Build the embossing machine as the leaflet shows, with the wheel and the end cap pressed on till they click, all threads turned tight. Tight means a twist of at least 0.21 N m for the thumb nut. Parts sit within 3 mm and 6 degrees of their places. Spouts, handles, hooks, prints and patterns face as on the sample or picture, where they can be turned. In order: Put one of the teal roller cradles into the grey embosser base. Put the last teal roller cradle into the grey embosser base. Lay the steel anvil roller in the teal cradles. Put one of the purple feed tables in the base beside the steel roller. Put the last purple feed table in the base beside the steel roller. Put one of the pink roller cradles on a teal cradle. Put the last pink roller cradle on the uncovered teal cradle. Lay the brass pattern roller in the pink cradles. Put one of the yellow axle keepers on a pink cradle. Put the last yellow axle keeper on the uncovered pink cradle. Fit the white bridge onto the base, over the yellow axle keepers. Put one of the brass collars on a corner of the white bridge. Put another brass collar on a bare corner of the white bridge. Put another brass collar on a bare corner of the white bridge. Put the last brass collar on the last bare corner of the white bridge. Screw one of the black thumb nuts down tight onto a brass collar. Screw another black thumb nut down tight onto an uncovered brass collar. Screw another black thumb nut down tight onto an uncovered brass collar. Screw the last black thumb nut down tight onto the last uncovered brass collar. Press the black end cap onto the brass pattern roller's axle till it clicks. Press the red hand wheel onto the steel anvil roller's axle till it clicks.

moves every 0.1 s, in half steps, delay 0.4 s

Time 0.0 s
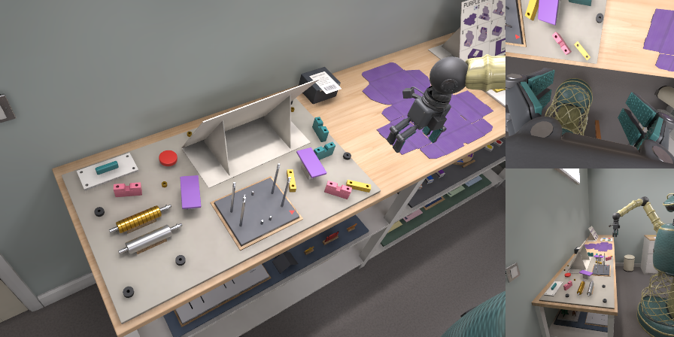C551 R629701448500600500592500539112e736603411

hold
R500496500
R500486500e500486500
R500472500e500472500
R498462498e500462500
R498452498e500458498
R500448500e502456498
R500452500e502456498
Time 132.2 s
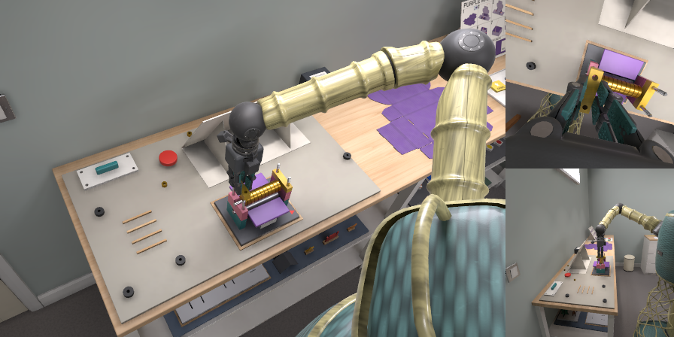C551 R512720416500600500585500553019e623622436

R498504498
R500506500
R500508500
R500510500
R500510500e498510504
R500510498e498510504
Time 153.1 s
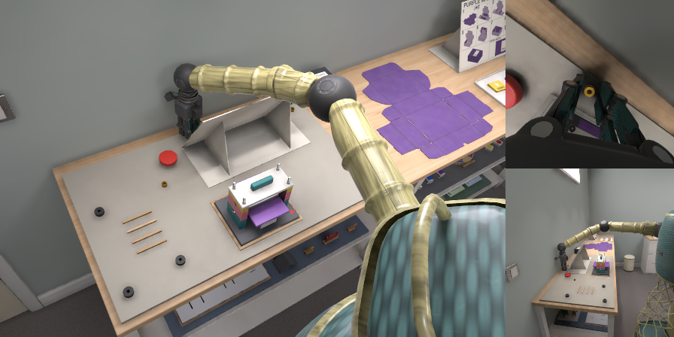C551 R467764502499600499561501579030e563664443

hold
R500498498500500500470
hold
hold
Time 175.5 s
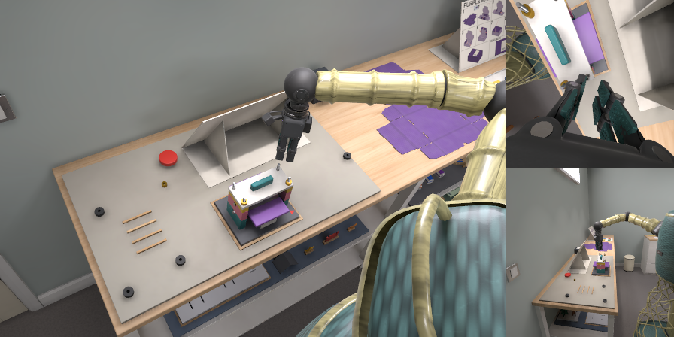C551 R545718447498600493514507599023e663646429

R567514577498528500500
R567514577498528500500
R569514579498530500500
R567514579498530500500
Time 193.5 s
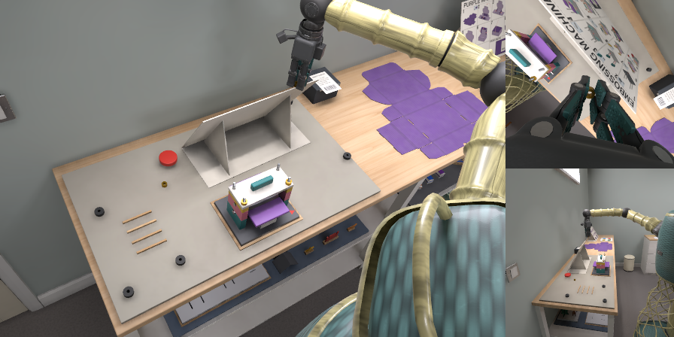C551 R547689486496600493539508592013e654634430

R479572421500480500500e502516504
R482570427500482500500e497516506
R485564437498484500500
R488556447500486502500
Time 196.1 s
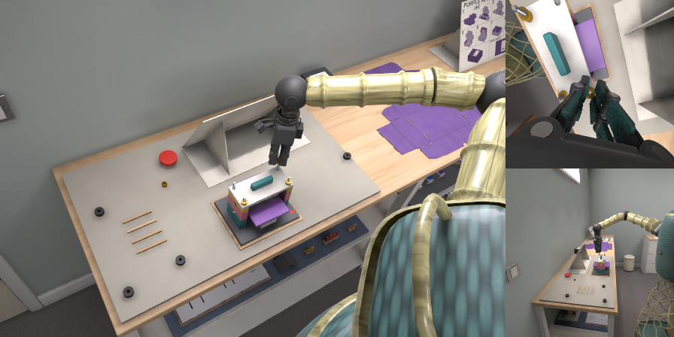C551 R538723444499600493505507600013e655642432

R504502496502500500500
R503502494
R503500494504500498500
R503502494
R502506496
R502508498
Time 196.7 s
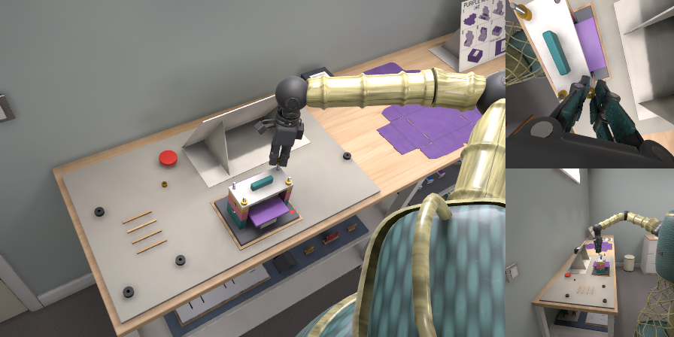C551 R539724443499600494505506600013e656642431

R502510500502500500500
R500510498
R498510498
R500510498
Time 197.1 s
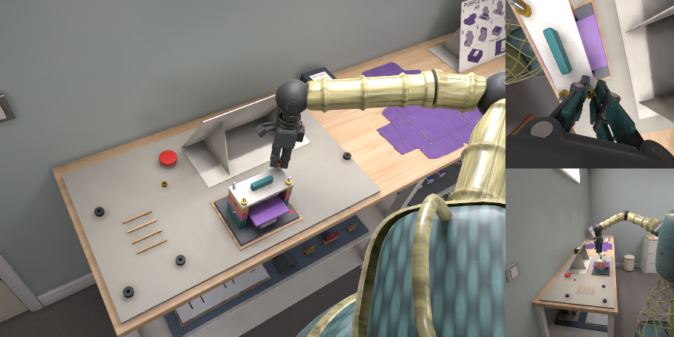C551 R539725443500600495505505600013e656642431

R500508500
R500508500
R500510498e500510502
R498510498
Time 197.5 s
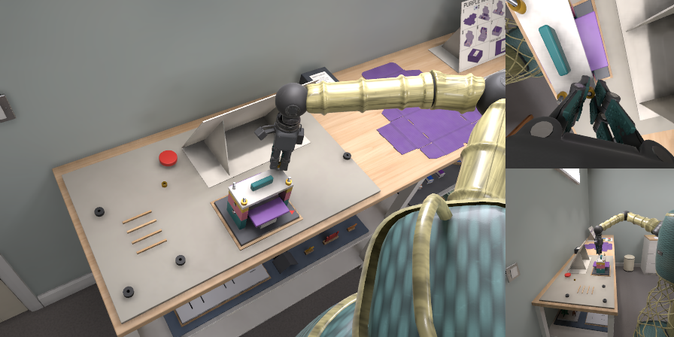C551 R539727443500600496505504600013e656642432

R500510500
R500508500
R500508498
hold
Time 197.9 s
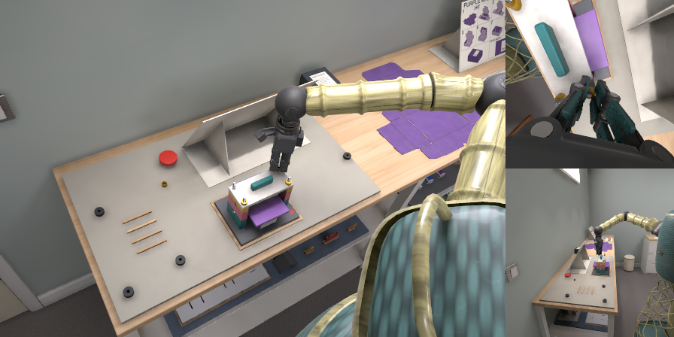C551 R539729442500600496505504600013e656643432

hold
R498502498500500500510
hold
hold
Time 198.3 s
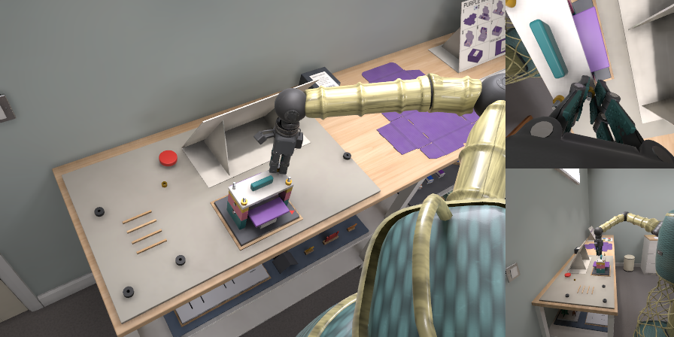C551 R539731443500600496505504600013e655644432

R500502500
R500498500
R500488500
R496472494500502500500
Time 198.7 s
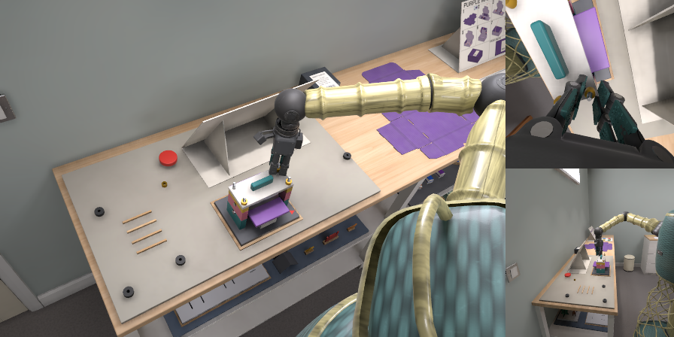C551 R539731442500600497505503600023e655644432

R485452485500506500500
R470438472502510500500
R448436456502516500500e461464509
R433440445504520500500
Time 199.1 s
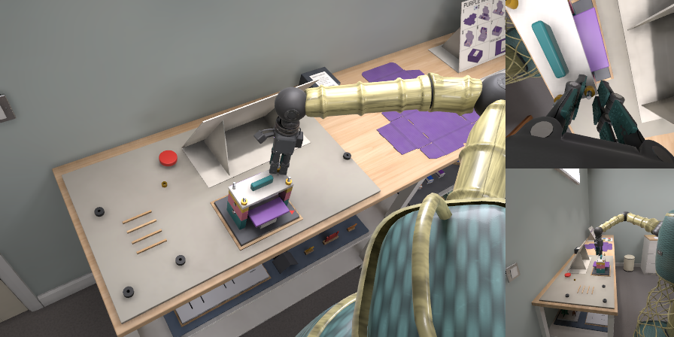C551 R539729443500600496505504600023e656644432

R423446444504524498500
R416458453504526498500
R409484467504528500500e399454514
R407512488504528500500e393472517
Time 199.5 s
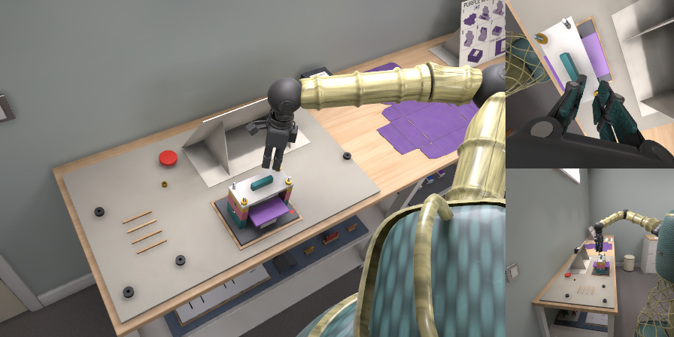C551 R531717435499600498515502599023e651638433

R408540508504526500500e389486517
R411558521504524500500e391498517
R414564527504524500500e393510515
R416566529504524500500e397518513
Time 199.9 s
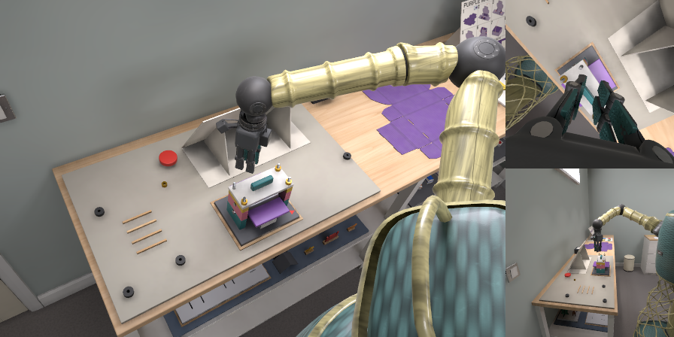C551 R512710427501600502535498594023e631625436

R416568529504522500500e396522509
R416566531504522500500e396526505
R416566531506524498500e398530500
R418566529506524498500e400536498
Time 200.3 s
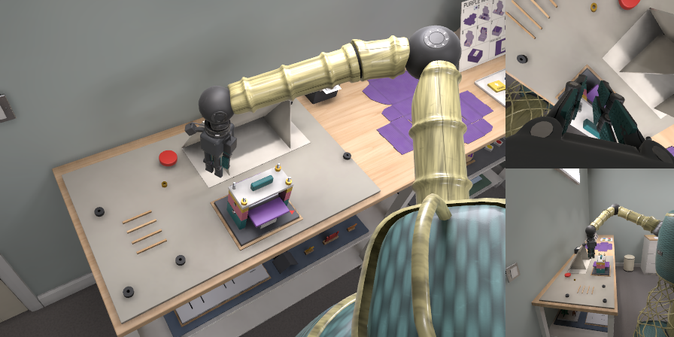C551 R493722431503600504552495586023e607624439

R418566529504522500500e401538494
R420564529504520500500e409542491
R430558528504518500500e417546491
R442550523504516500500e433538489
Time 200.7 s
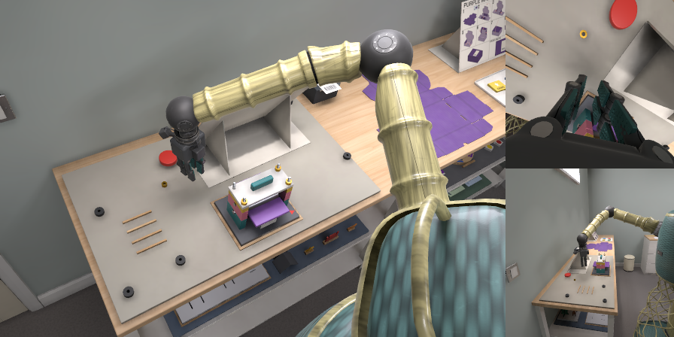C551 R475737437507600505566491575023e583629441

R459544517504512500500e449530490
R475538512502508500500e467528495
R491528507
R498518504
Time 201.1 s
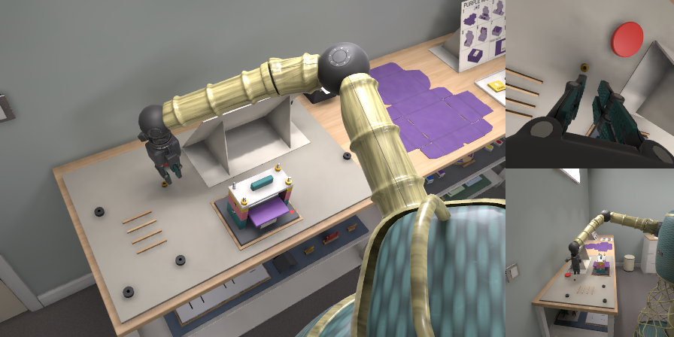C551 R458750443509599506576489564023e562638439

hold
hold
hold
hold
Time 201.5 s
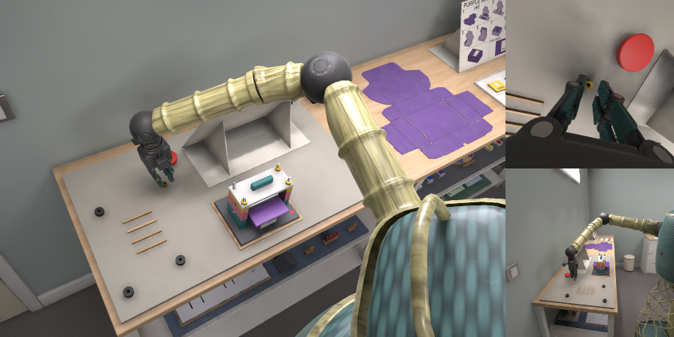C551 R453757445510599506579488560023e554644437

hold
hold
R500506498
R500516498
R500526498
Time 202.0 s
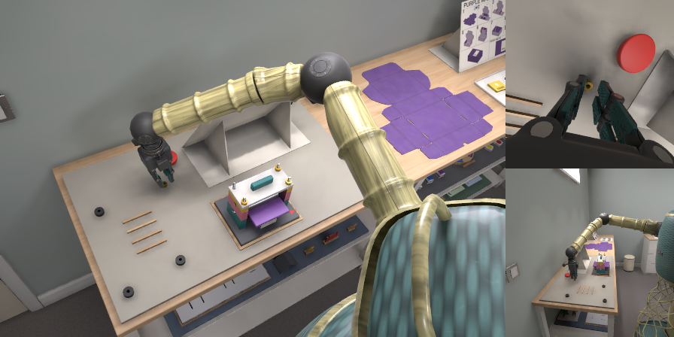C551 R453758445510599506579488560023e554644437

R500530500502500500500
R500524500e498518502
R500514498e498514502
R502508500
hold
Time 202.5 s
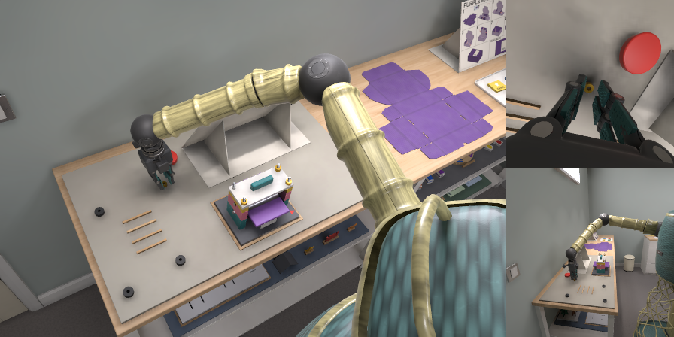C551 R453761445510599506579488560023e553646437

hold
R500504500500500500477
hold
hold
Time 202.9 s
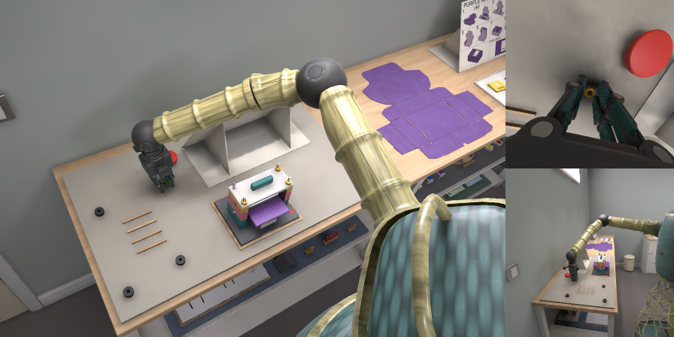C551 R453765445510599507579488560023e552648438

hold
R502500498
R502492498
R504482496500498500500
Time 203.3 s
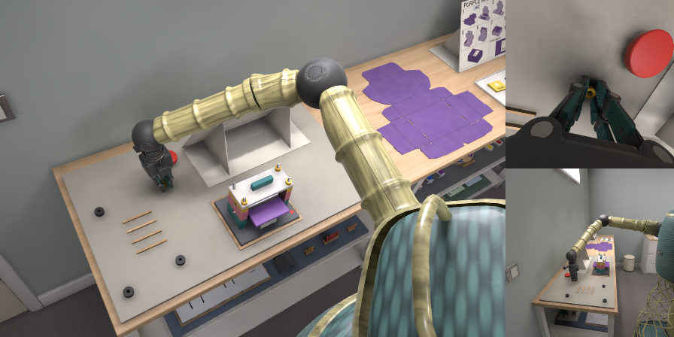C551 R453765445510599507579488560013e552649438

R517466493500490500500
R533452485498482500500e545470510
R548438478498476502500
R562432475498470500500
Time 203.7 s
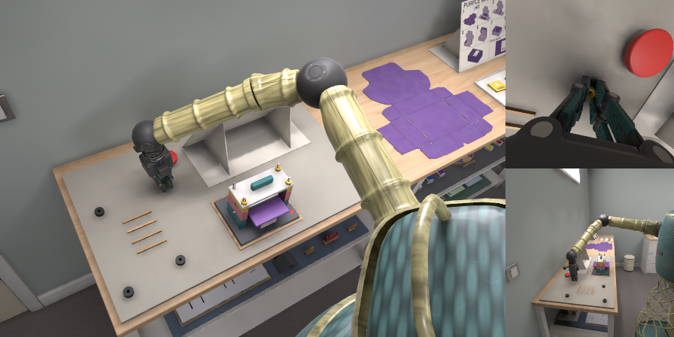C551 R453765445510599507579488560012e552648438

R566428472498466500500e581452509
R566428470496466500500e589458509
R568428472496466498500e587460505
R568426472498466498500e586462501
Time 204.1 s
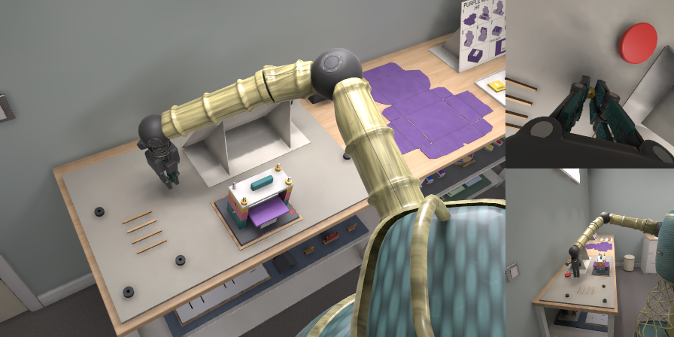C551 R460755442508599508571489569012e562641439

R566426470498464500500e588466499
R568428470496464498500e586468495
R570436470496466498500e586480495
R570450470498468498500e586488495
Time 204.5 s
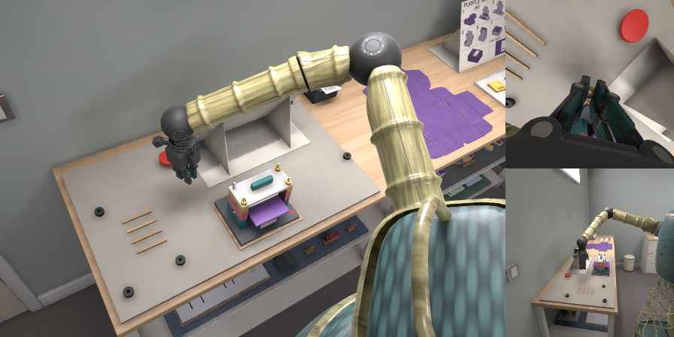C551 R474739436504600508551491585012e580630441

R568470472498472498500e578496496
R562488475498476498500
R551502480498482498500
R535510485498486500500
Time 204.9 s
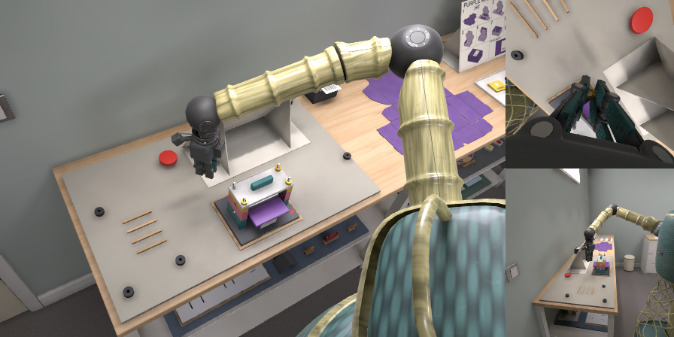C551 R489724429502600508527492596012e600624440

R517514491
R506514496500498498500
hold
hold
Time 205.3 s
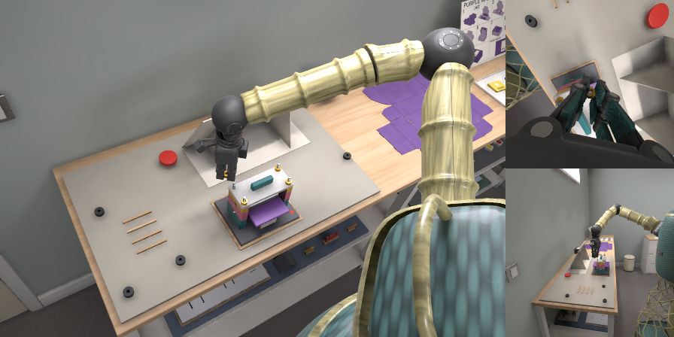C551 R503720424500600507509493599012e615624439

hold
hold
R500500500
hold
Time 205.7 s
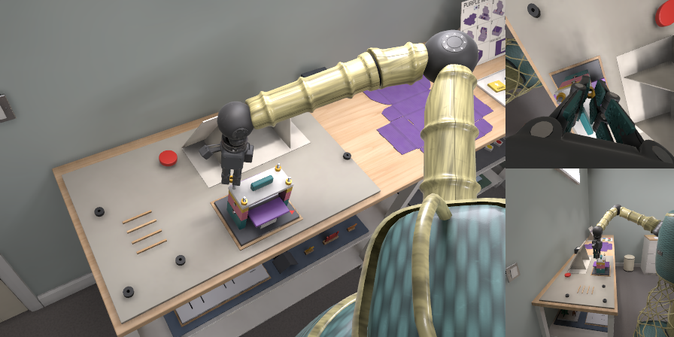C551 R505723423501600507506493600012e617625439

hold
hold
hold
R500500498
R504502498498500502500
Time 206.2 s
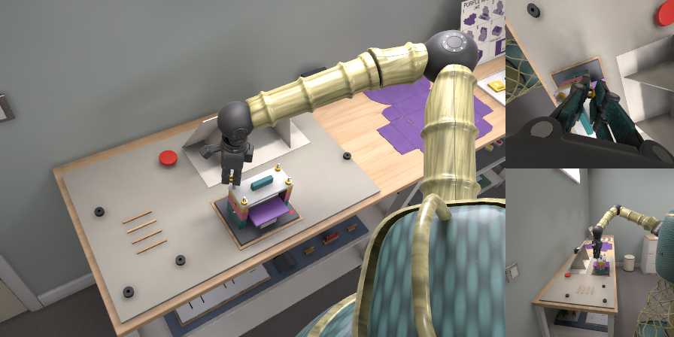C551 R505723423501600507506493600012e617625439

R506502498496498502500
R508502497
R508502497496500500500
R506504496496500500500
R504506496e510512503
R504508498
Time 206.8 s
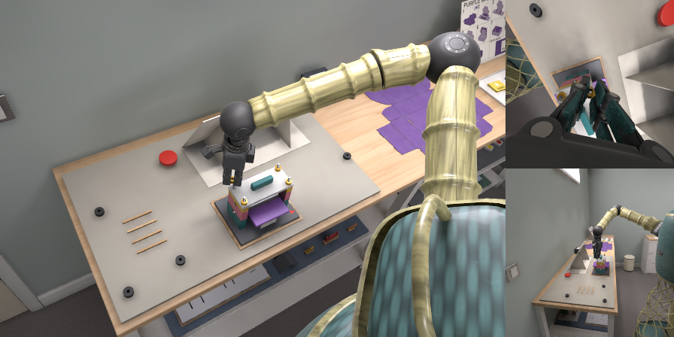C551 R506723423500600505505495600012e618626439

R502510500
R498510500
R498510498
R500510498
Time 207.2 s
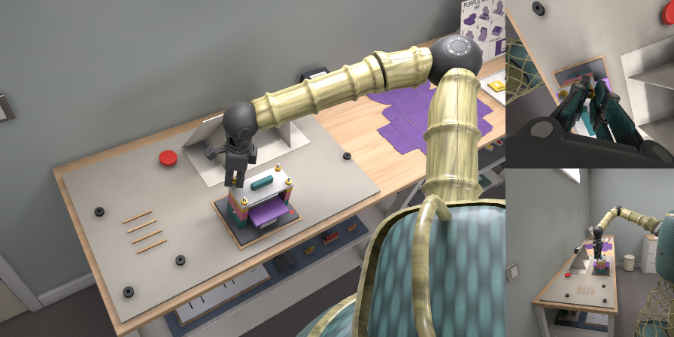C551 R508725422499600503505497600012e620628439

R500510500
R500512500
R500512500
R500510498
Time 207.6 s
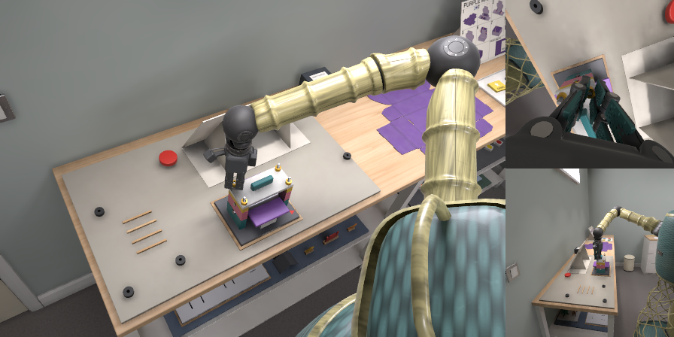C551 R508727422499600503505497600012e620629440

R500508498
R500508498
R498506500
hold
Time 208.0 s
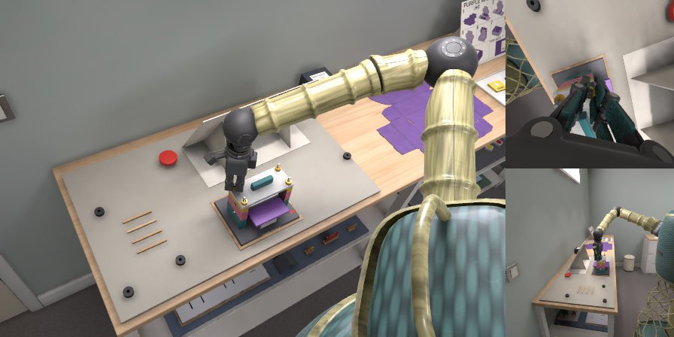C551 R508730422499600503505497600012e619629440

hold
R500502498
hold
R500502498498500500511
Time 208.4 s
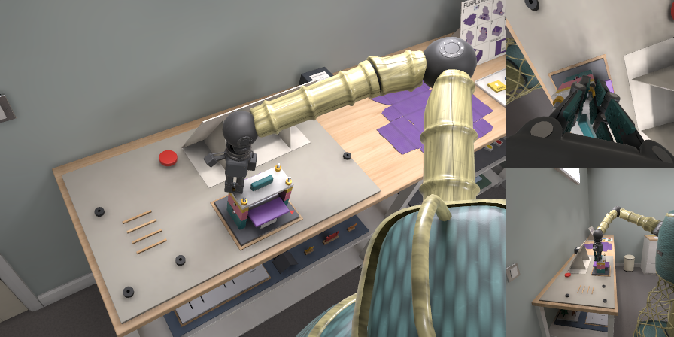C551 R508731422499600503505497600012e619630440

hold
R500500500
hold
R500496498
R500486498
R495466492500498500517e506492498
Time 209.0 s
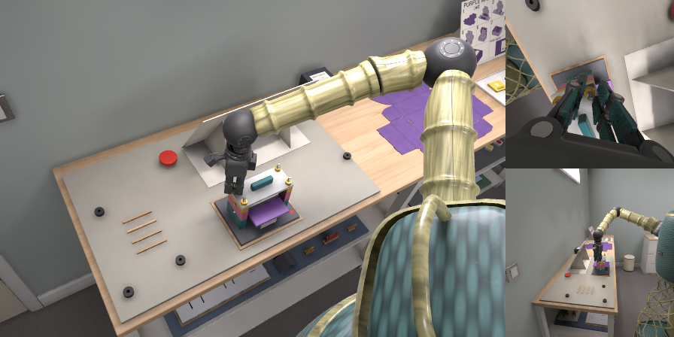C551 R508731422499600503505498600023e619630440

R487448483500492500500e500486496
R475442470500484500500
R462444453500478500500
R455464443500472500500
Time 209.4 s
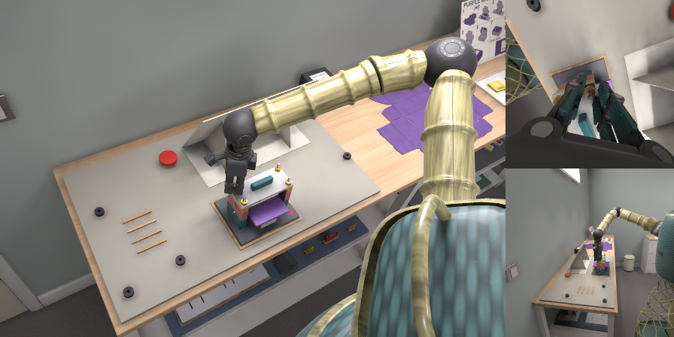C551 R508730422499600502505498600023e619629440

R453498442498470500500e440490503
R455532443498470498500e428508508
R453558444498470498500e419520511
R451572440498468500500e412524509
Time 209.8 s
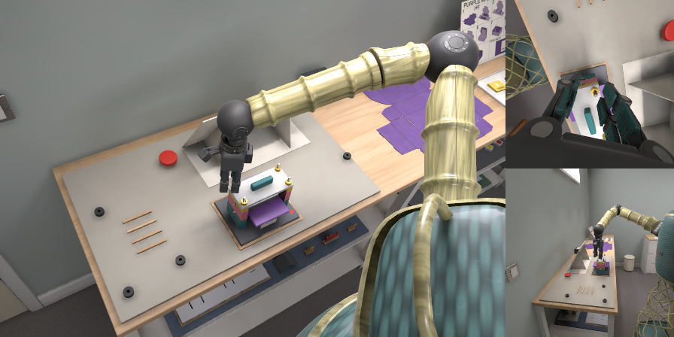C551 R503718416499600502494498600040e616624439

R451576438498466500500e408528506
R453576438500466500500e408532504
R453576440500468500500e406538500
R455572443498470500500e413534497
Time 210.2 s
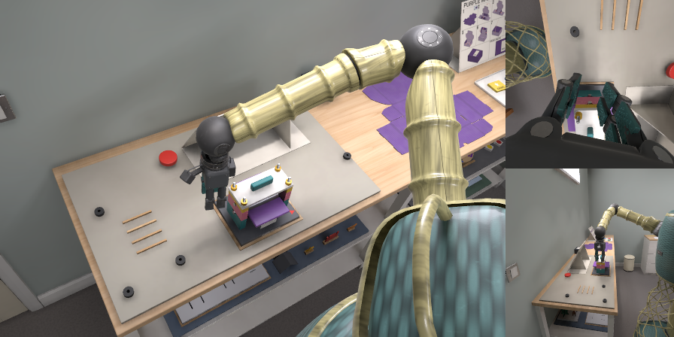C551 R493723404500600501471499596040e600624440

R460564449498472500500e421536494
R466554459500478502500e435534493
R478546472500484502500
R489536485
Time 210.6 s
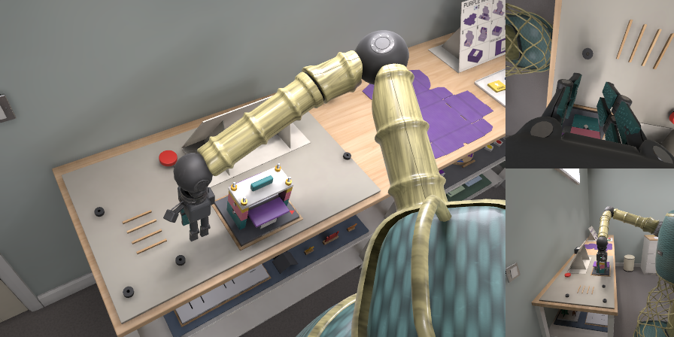C551 R482740390500600500448500585040e578631440

R496526494500496500500
R498514498
hold
hold
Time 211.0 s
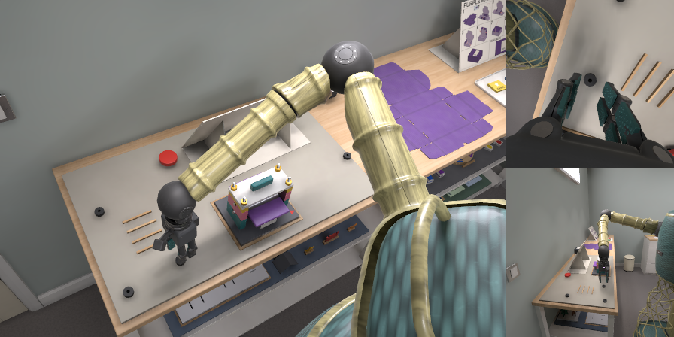C551 R475753381500600500434500575040e563638439

hold
hold
hold
R500508498
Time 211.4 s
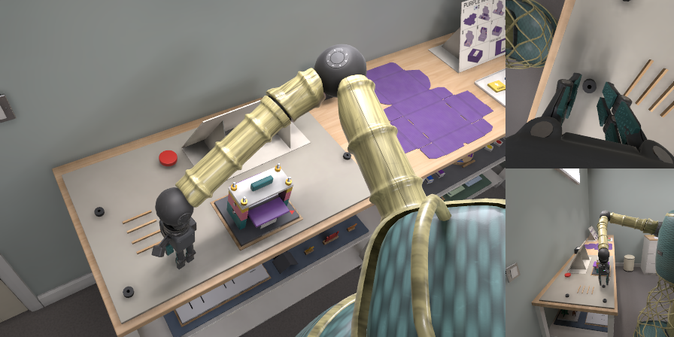C551 R474756380500600500433500574040e561640439

R502518498
R502530500e496522504
R500534500e497528506
R500528500e494518502
R500518500500500502500
R500508500
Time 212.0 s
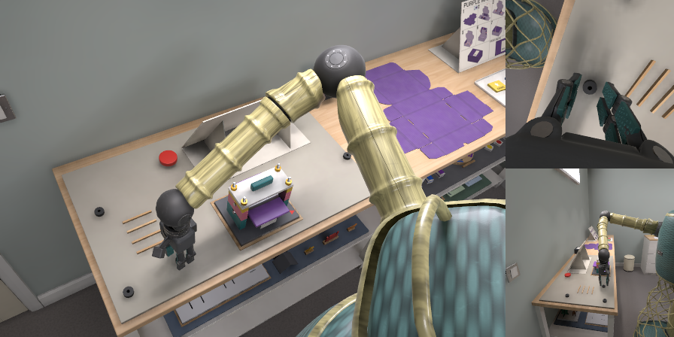C551 R474758380500600500433500574040e560640439

R500502500
hold
R500500500500500500474
hold
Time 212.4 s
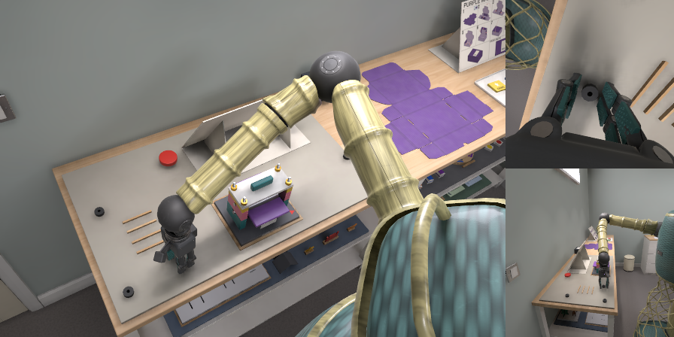C551 R474764380500600500433500574040e559645439

hold
hold
hold
hold
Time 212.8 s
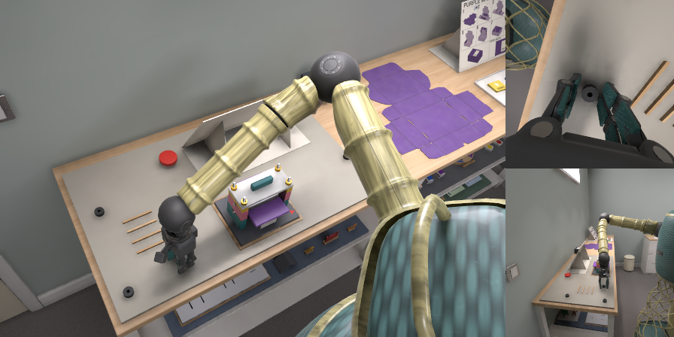C551 R474765380499600500433500574040e559645439

R500494498
R500484500
R507470509500496500500
R520456522500488500500e545474508
R531440536500480500500e565470511
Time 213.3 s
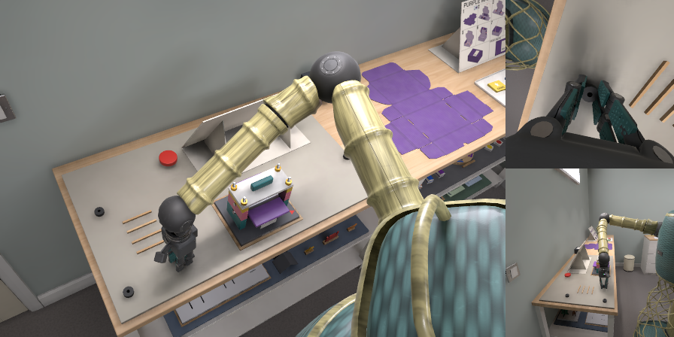C551 R474765380499600500433500574023e559645439

R542428547500474498500e581464511
R544422553500470498500e591460509
R546420552500468498500e593462504
R547418554500468498500e596468502
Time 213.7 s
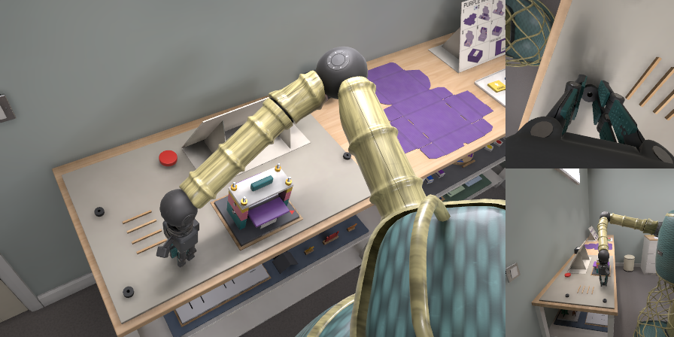C551 R476758383499600500430500571023e564641440

R547418556500468500500e596472498
R547422556500468500500e594478496
R549424556500468498500e592484494
R549440556500470498500e584494493
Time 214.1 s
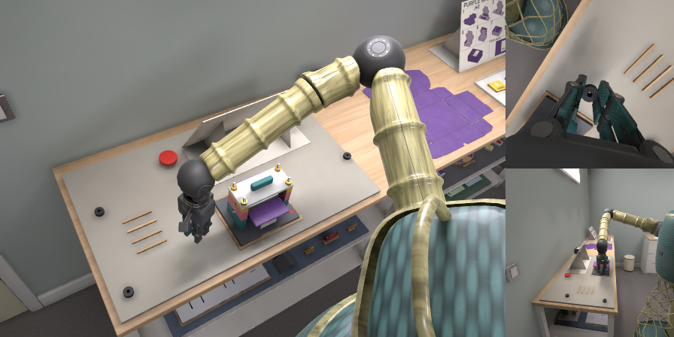C551 R486742394499600500416500554023e584633442

R547464558502474498500e578504496
R542486553502478498500
R534504541500484500500
R520512526500490500500
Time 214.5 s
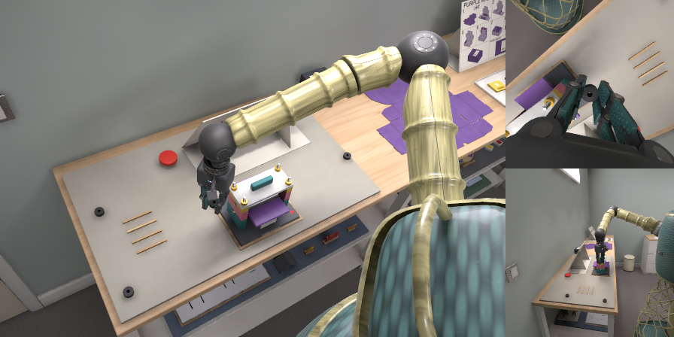C551 R496724406499600499405499532023e605628441

R509514511
R500512502
R498506498502500500500
hold
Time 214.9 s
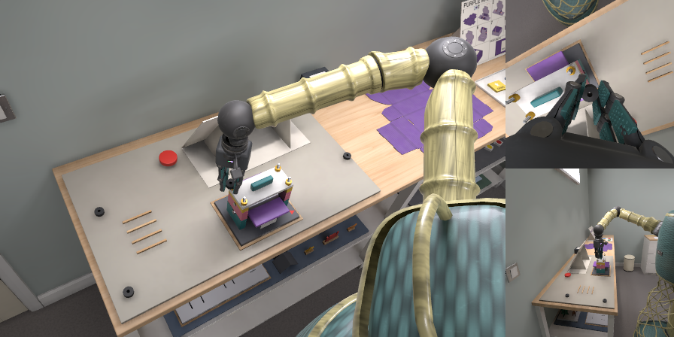C551 R506720417499600499401499516023e620630440

hold
hold
hold
hold
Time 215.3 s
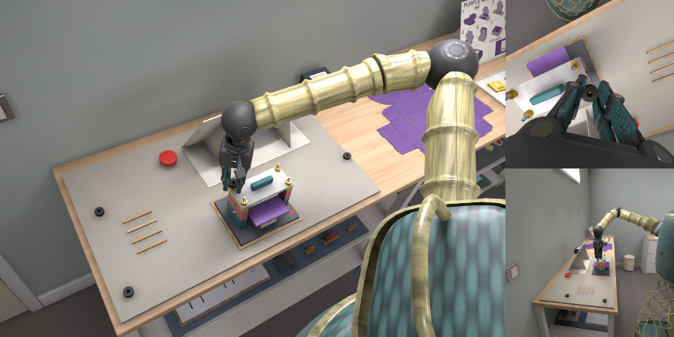C551 R507723419500600500401500514023e621631440

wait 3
R500500500
R500500504
R501502508
R503502510
R503502510
R501502510
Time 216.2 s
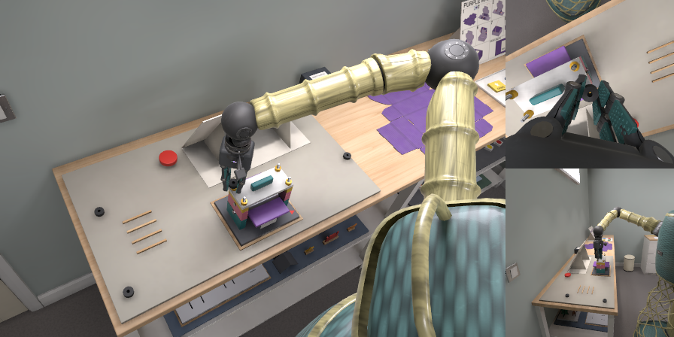C551 R507723419500600500401500514023e621631440

R501504508
R500506504
R500508502e500510502
R500508500
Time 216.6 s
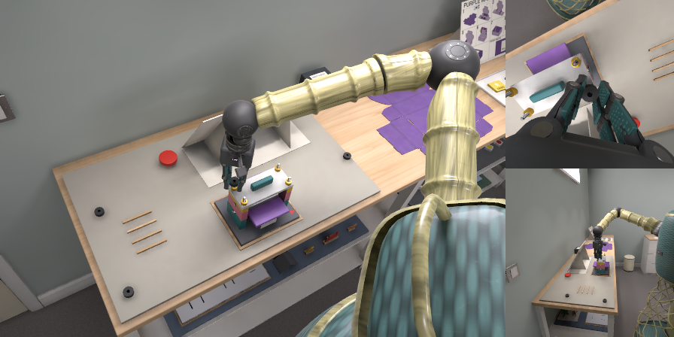C551 R508723421499600500401500514023e622632440

R500510500
R500510498
R500510498
R500508498
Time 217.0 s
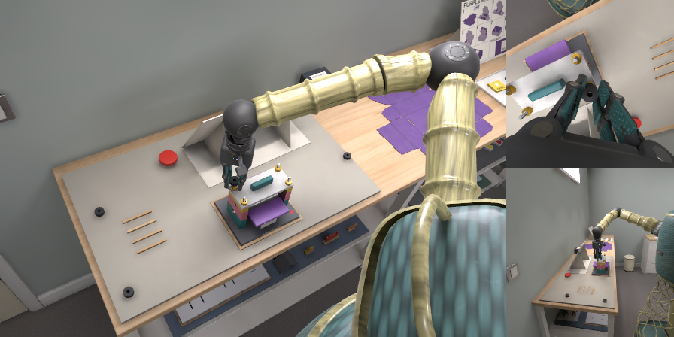C551 R508725422500600500401500514023e622633440

R500506498
R500500500
hold
hold
